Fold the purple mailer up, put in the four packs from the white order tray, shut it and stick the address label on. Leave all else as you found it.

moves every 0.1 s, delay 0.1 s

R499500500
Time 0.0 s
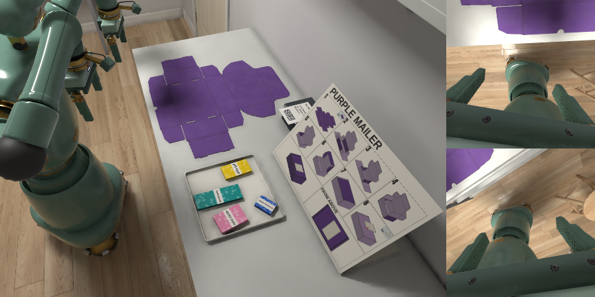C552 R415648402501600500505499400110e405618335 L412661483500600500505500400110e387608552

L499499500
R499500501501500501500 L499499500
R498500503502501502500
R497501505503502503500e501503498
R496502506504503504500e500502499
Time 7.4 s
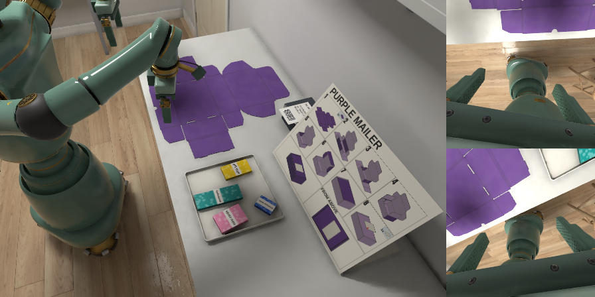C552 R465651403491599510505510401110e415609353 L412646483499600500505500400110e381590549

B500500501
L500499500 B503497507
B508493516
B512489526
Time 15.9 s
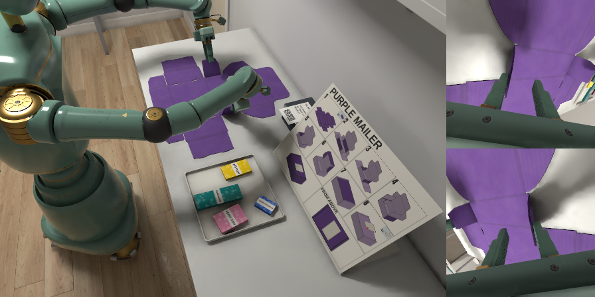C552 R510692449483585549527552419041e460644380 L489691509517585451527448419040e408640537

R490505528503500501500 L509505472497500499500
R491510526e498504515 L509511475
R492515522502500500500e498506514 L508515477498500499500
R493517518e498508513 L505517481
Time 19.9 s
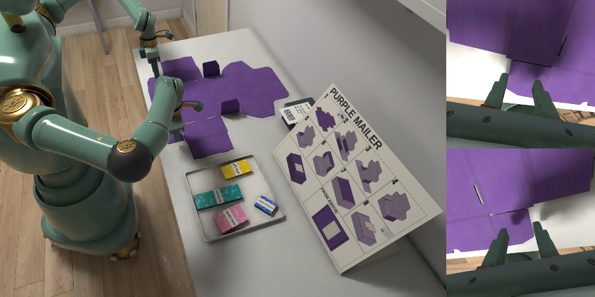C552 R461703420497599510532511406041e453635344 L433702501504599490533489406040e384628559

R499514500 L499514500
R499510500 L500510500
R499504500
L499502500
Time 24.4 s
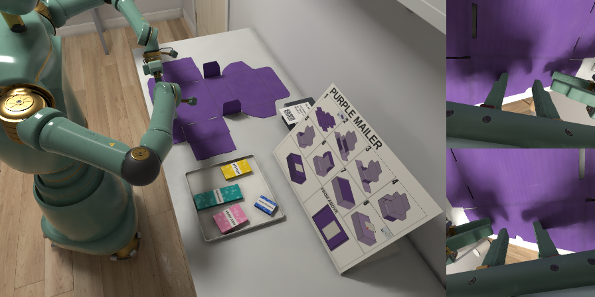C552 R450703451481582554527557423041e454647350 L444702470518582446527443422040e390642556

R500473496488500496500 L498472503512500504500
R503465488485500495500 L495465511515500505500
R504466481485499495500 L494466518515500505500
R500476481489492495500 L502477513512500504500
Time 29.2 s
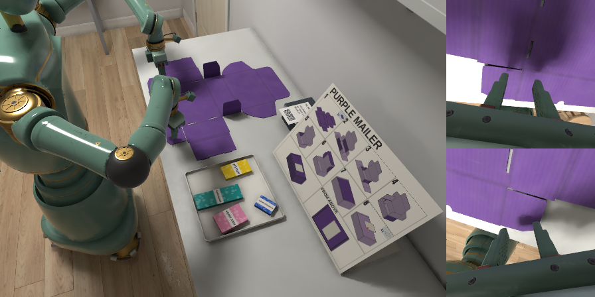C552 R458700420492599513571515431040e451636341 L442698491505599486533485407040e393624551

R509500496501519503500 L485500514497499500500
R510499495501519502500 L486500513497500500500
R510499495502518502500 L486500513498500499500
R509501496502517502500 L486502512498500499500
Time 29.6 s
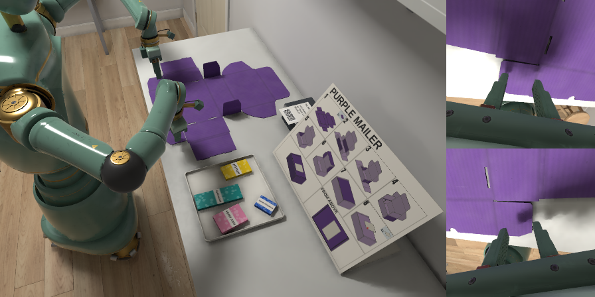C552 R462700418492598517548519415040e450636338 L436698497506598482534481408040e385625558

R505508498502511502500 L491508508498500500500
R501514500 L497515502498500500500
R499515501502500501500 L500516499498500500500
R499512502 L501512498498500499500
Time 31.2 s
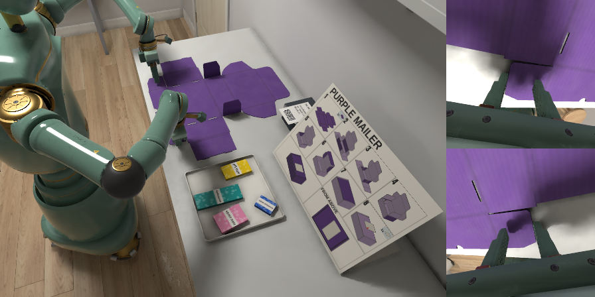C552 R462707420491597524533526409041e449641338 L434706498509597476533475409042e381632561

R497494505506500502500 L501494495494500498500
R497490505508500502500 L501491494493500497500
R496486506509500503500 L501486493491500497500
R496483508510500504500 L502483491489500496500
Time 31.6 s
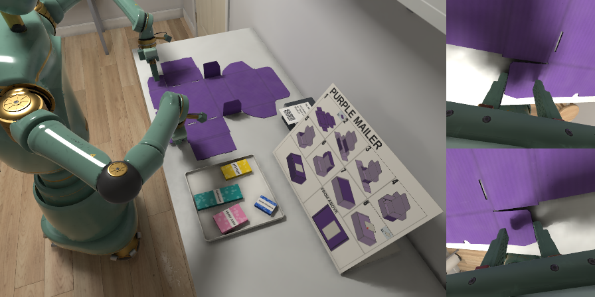C552 R462704420490595530533531411042e447641335 L434703498511595471533469411043e377632563

R495481511511500504500 L503481489489500496500
R496481510510500504500 L504482489490500496500
R497487506507500503500 L502487493
R498495503503500501500 L500495497497500499500
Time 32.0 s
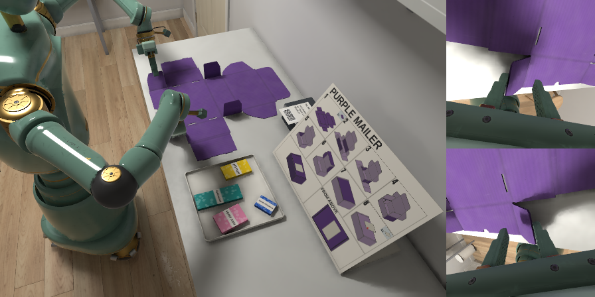C552 R461696424484589543530546416040e445641332 L435695494516589457531454417041e373633565

R499499501
hold
L500499500
R498495505502500501500 L502494493498500499500
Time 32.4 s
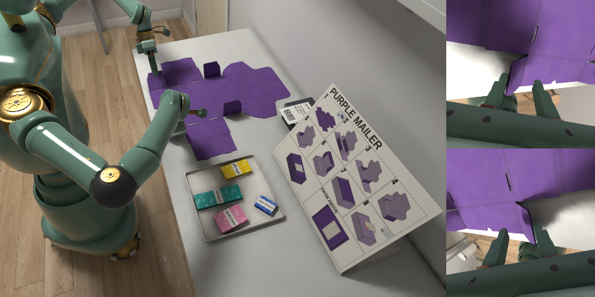C552 R461696424484588544530547417040e445641332 L435695494516588456530453417041e372633565

R495487513506500502500 L506487483494500498500
R492486521507500502500 L509486475494500498500
R490491526505500502500 L510492472496500498500e519496491
R490498528503500501500 L511498471497500499500
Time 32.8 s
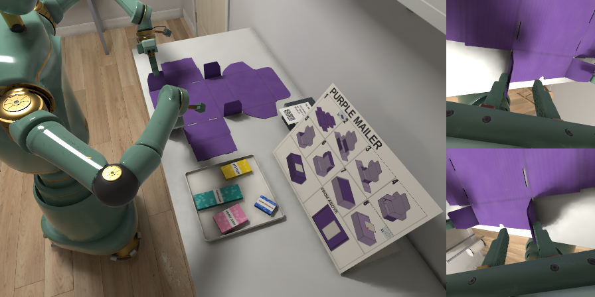C552 R458691430482585550529553421040e446641333 L438690486518585450529447420041e375633564

R490503528502500501500 L510503472497500499500
R490508527502500501500 L509508473497500499500
R490513524503500501500 L508513476498500499500
R492516520e507508515 L507516480498500499500
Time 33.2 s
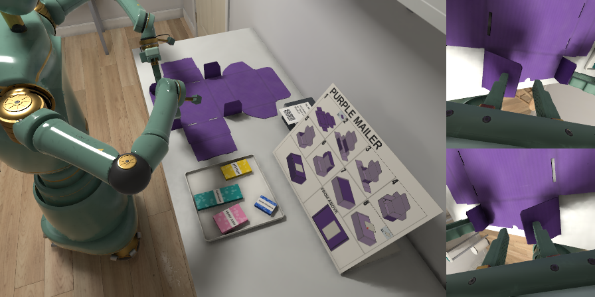C552 R455693441481583552528556422040e451642341 L442692475519583448529444422041e385633559

R494517516 L505517484
R496516511 L503517489
R497515506 L502515493
R498510503 L501510496
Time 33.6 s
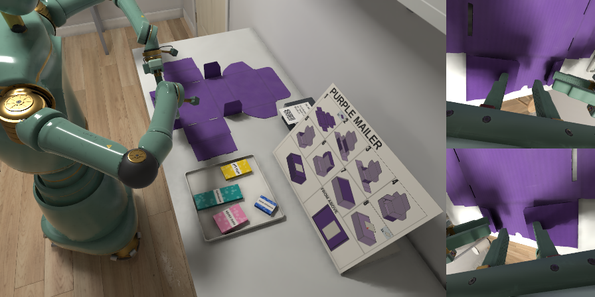C552 R452700448480582554528557423040e454646347 L445699468519582446528443423040e391638555

hold
R499494500496500499500 L500495499504500501500
R499481499490500497500 L499481500510500504500
R501469492486500495500 L497468507514500505500
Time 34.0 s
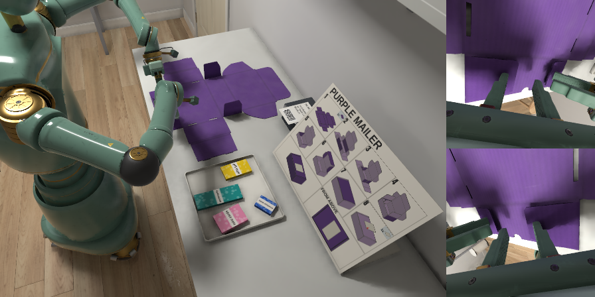C552 R452700449481585550529553420040e454646349 L445699468518585450529447420040e393637553

R504464483485500494500 L493463517515500505500
R503471481488495494500 L498471516513500505500
R498483484493487495500 L509485506509500504500
R495492487497482496500 L517495499507500503500
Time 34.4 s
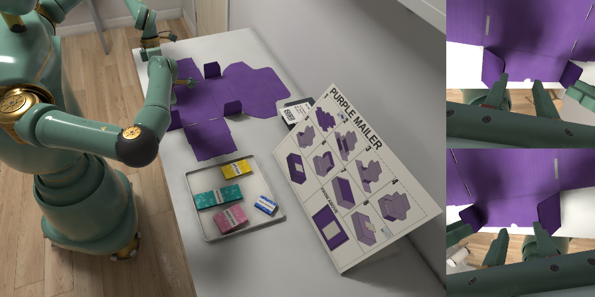C552 R453688443488594533537535414040e456632352 L444687473512594467532465412040e395622549

R493494488498481496500 L519497497506500502500
R492495489498481495500 L518498496506500502500
R492496489497481495460 L518500496506500502540
R493498488497481495500 L518504496506500501540
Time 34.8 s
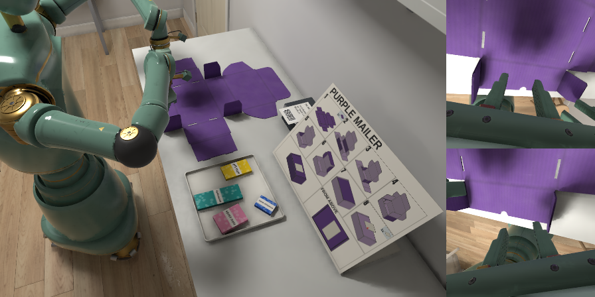C552 R450685438486595526562529427038e455630351 L452686472508597476533475409040e402619541

R493500487498481496500 L517507496506500501540
R493501487498481496500 L515509496506500502536
R493502488498481495500 L515511497506500502500
R493502488498482495500 L513513498506500501500
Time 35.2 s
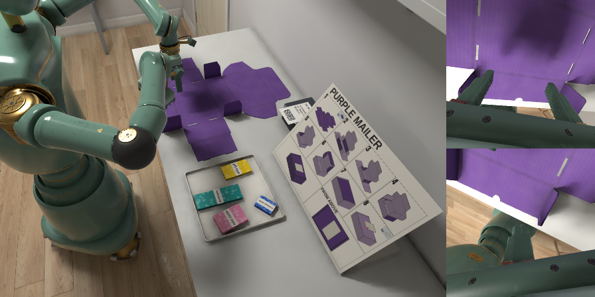C552 R447685432485597519582523447000e455630350 L460690470505599485534484407101e409619532

R493502488497482495500 L510515498505500501500
R493503488497481495500 L506517498506500502500
R494505489498481496500 L503519499506500502500e509504482
R495508491498482496500 L501518499506500501500e507504485
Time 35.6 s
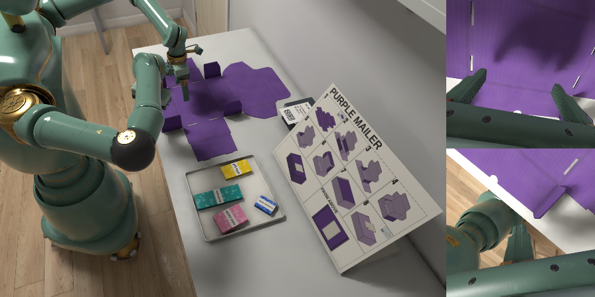C552 R445687428488599512593515468000e454631349 L463696469502600492534492406106e413622524

R496510493498482495500 L500518500506500501500
R497512496498481495500 L499514500504500501500
R498513498498481495500 L499506500
R499513499498481495500
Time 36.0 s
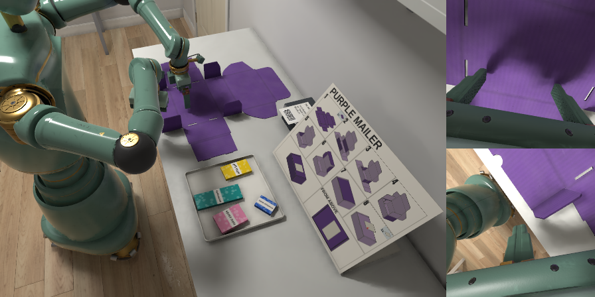C552 R444692425492600506600508498000e455633349 L464704469500600500534500406106e416625519

R499513500498482496500
R499513500498482496500
R500514500498482495500
R500510500498486496500
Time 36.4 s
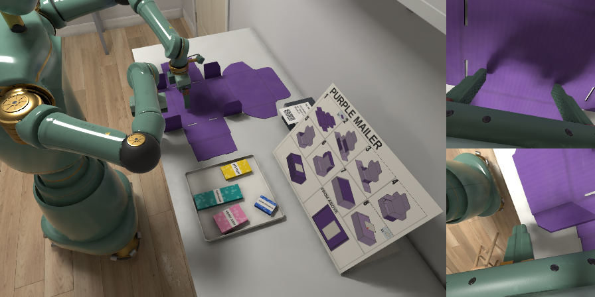C552 R443698424497600501597502526000e456637352 L464704469500600500534500406106e416625519

hold
hold
hold
hold
R504500500 L501505498
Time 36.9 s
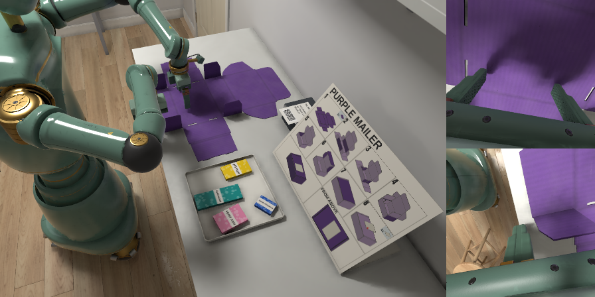C552 R444699425500600500594500534000e456639354 L464704469500600500534500406106e416625519

R508500500 L502511497
R508500500 L501514498
R505499501 L500513499
R504499502 L499511500
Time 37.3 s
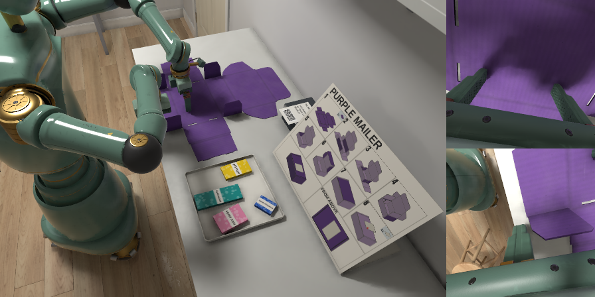C552 R446700425500600500594500534000e456639353 L465707468500600500534500406105e417627518

R507500503
R510497504
R512491504
R516485506
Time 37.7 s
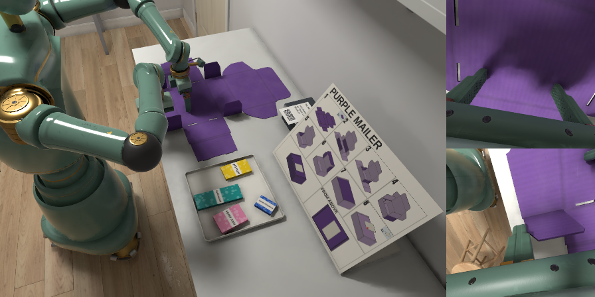C552 R449698426499600499594501534000e457639354 L465707468501600500534500406105e417627517

R520482507501500499500
R525482509
R530483511
R534488513 L498511500500500501500
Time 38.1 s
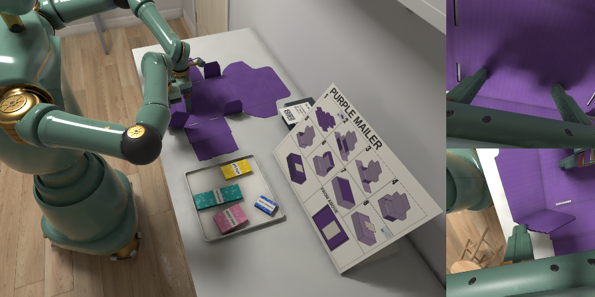C552 R456691428499600500594501534000e457635356 L465707468501600500535500406105e417627517

R536494513
R533501512
R529505510
R523507508 L498508500
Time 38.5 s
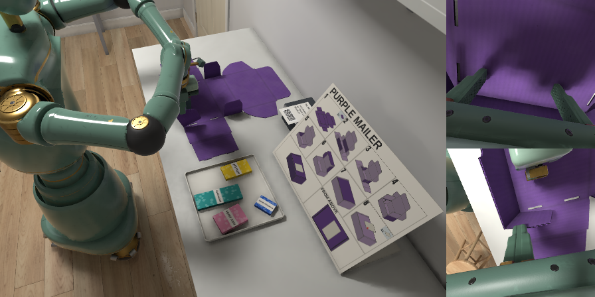C552 R470688433499600500594501534000e459634362 L465707468501600500535500406105e417627517

R517507505 L498501500
R510506503 L499481500
R505506501 L498458499
R501507500 L496445498
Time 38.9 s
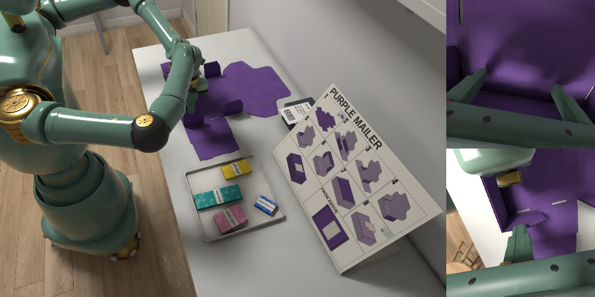C552 R476690436500600500594500534000e459635365 L465702468500600500535500406106e417626518

L492448497
L480467493
L470489489
L477505491
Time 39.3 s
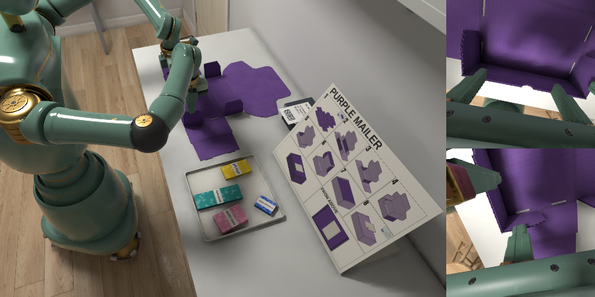C552 R476690436500600500594500534000e459636365 L458684466501600500535500406106e413613519

L492511497
L499514500
L500513500
L500508500
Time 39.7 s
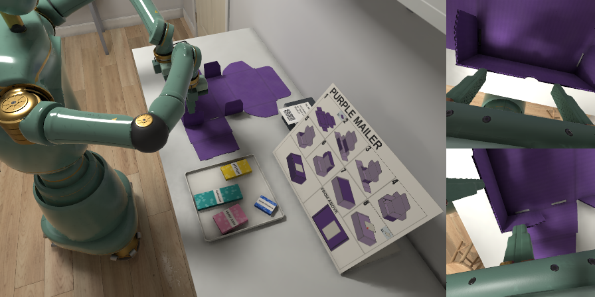C552 R476690436500600500594500534000e459636365 L454688464500600500535500406105e412613520

hold
hold
R510492503 L500510500
R521481507500499500540 L500512500
R535485513501499500540 L500513501
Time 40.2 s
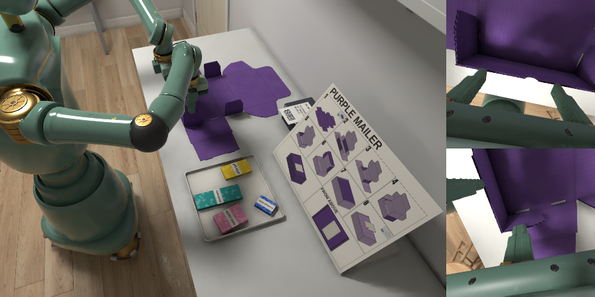C552 R476690436500600500594500534000e459635366 L454688464501600500535500406105e412613520

R544496517500500500540 L500515501
R550504519500501500540
R550505519500500499540
R543505515500500499519
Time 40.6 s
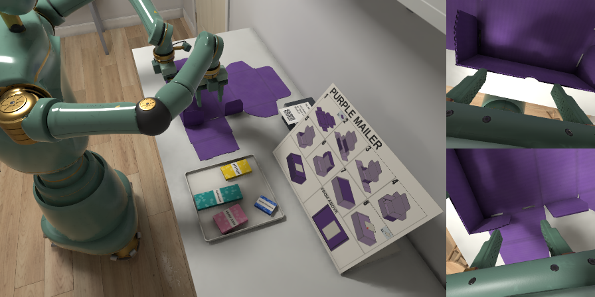C552 R492685441499600500594501535063e460634379 L454688464501600500535500406105e412613520

R536504513
R533504512
R522503508
R510502504
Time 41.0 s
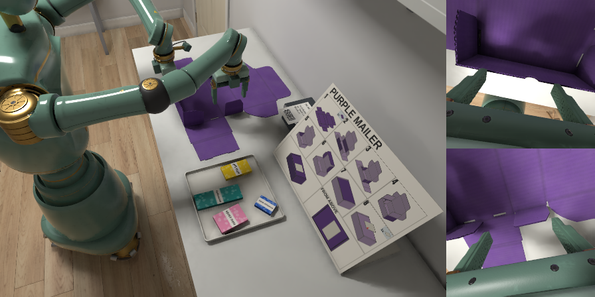C552 R510686448499600500594501534097e457636400 L454688464501600500535500406105e412613520

hold
hold
hold
hold
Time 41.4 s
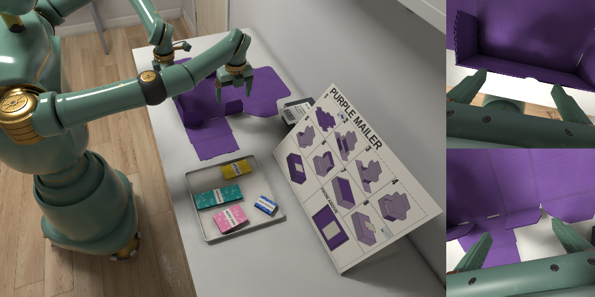C552 R512686449500600500594500534097e456636405 L454688464501600500535500406105e412613520

hold
R503502501
hold
hold
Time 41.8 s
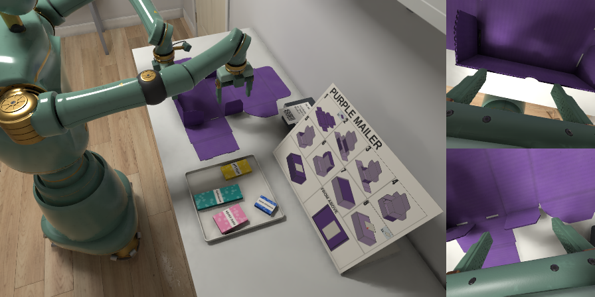C552 R512686449500600500594500534097e455636405 L454688464501600500535500406105e412613520

R502501500
hold
R502504500
R503515499501499500500
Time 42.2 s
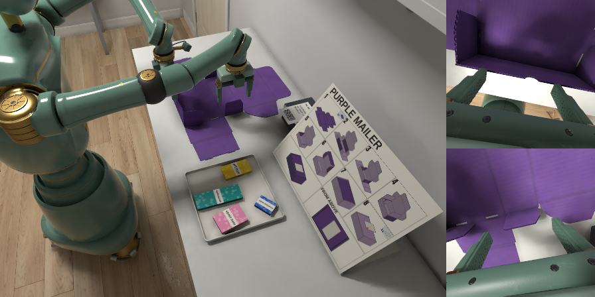C552 R513686449500600500594500534097e455636406 L454688464501600500535500406105e412613520

R504526499
R503531499500499500500
R501527500
R495516498
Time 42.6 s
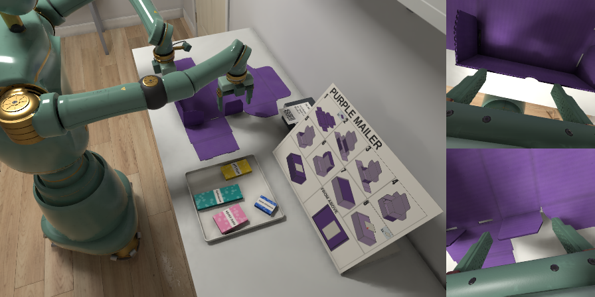C552 R513697448500600500593500536097e455640405 L454688464501600500535500406105e412613520

R490503496
R489492494
R489486495
R485484494
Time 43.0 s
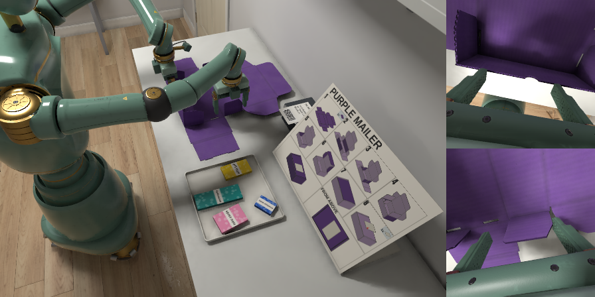C552 R509697447501600500593499536098e458642396 L454688464501600500535500406105e412613520

R482484493e505489475
R479487491e504489475 Le503505498
R477490490499499502500
R475494490
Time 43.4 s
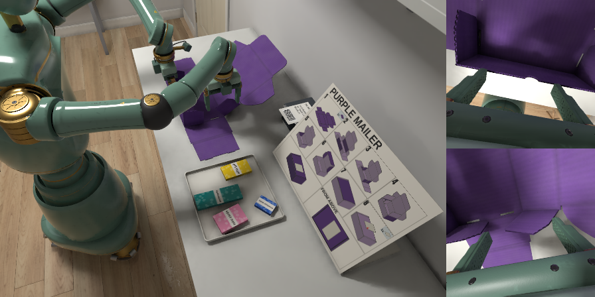C552 R503691444502600501593498536098e460638385 L454688464501600500535500406105e412612520

R475499490
R476504490
R478507491499500503485
R485509494
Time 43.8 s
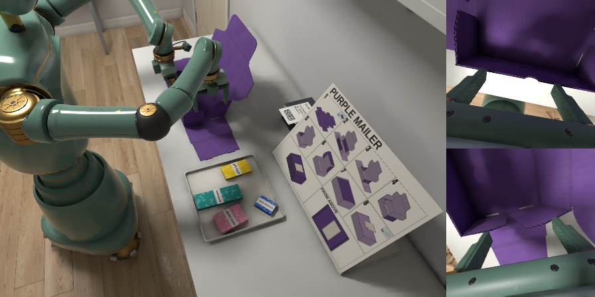C552 R491688440503600501593497536095e460637375 L454688464501600500535500406105e412612520

R492508497499500503476
R497507498
R500505500
R501506500
